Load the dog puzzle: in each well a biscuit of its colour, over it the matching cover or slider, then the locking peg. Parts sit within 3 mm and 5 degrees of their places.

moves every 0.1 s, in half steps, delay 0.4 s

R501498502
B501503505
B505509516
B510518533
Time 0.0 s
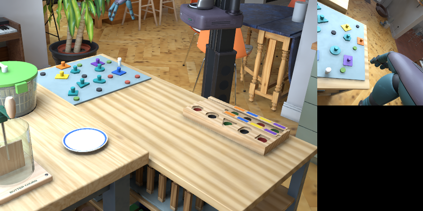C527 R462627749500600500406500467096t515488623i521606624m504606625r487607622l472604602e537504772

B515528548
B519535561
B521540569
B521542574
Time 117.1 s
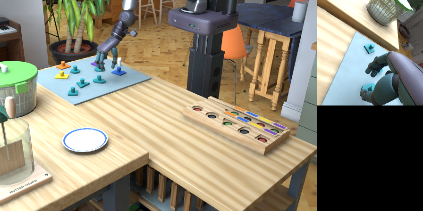C527 R449662662500600500417500444035t515521624i523572626m506572625r490540566l479539559e484536725

hold
R502500501
hold
hold
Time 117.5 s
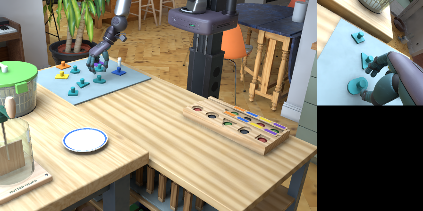C527 R440670669501600500413501451035t515521624i523572626m506572625r490540566l479539560e478543729

hold
hold
R502500499
hold
hold
R502498499
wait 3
R502516501t500505500i500495500m500495500
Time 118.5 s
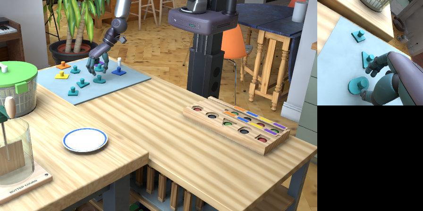C527 R440672669500600500413500451035t515521624i523572626m506572625r490540566l479539560e477545729

R502532501
R502542501i500494500m500495500
R501538502t500504500i500494500m500495500
R501524502t500504500i500494500m500495500
Rt500504500i500494500m500495500
Rt500504500i500494500m500495500
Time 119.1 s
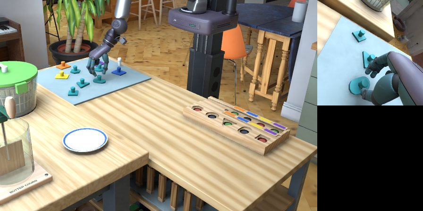C527 R440673669500600500413500451028t515525624i523568626m506568625r490540566l479539560e476546729

Rt500504500i500494500m500495500
Rt500504500i500494500m500495500
Rt500499500m500495500
Rt500503499i500497499m500499499
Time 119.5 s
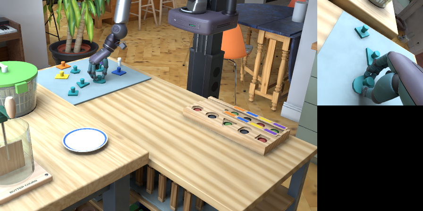C527 R440678669500600500413500451018t515529624i523561626m506562625r490540566l479539560e473551730

Rt501508497i499497498m500498498r500500499l500500499
Rt501514496i499496498m500497498r500500497l501500497
Ri499495498m500496498
R502486501i499494498r500500497
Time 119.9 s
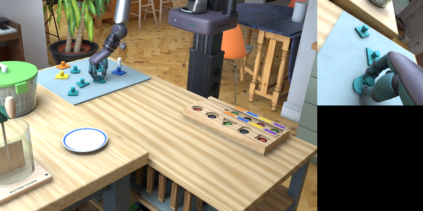C527 R440679669500600500413500451011t515530625i524556626m506558626r490540566l479539560e473551730

R504464501m500495498r500500497l501500498
R516438491498498501500l501500498e532442489
R536418474498494501500r500500497l500500498e546424479
R564420454498488501500r500501497l500500498e550428470
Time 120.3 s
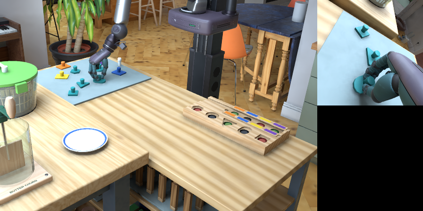C527 R440679669500600500413500451009t515533624i524556626m506558625r490540564l479539557e473551730

R590438433501482502500e543446459
R607464420501478502500r500501497l500501498e531472452
R615484413499476502500e520492445
R619494412499476502500
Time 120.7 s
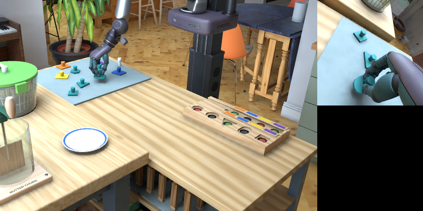C527 R442671668500600500413500450009t515533624i524556626m507558625r490540561l479539555e477544729

R621498412498476501500r500501499l500501499
R621498410498476501500
R621500410498476501500
R621500412498476501500r500501499l500501499e528514426
